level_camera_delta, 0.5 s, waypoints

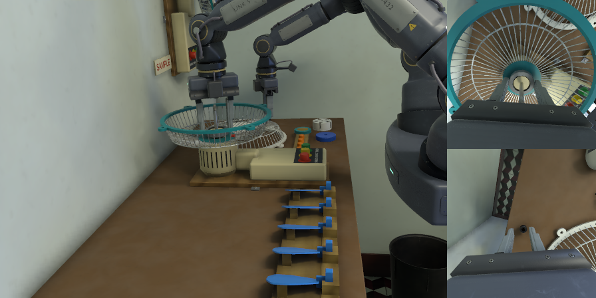R 124 374 1492, 0 100 0, 15 0 -99, 32. L -38 282 1023, 0 100 0, 99 0 16, 55. Base. Camera 407, -2 31 95, 100 8 0

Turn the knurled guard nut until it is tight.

R500500500 L502501501500555500492 B500500500
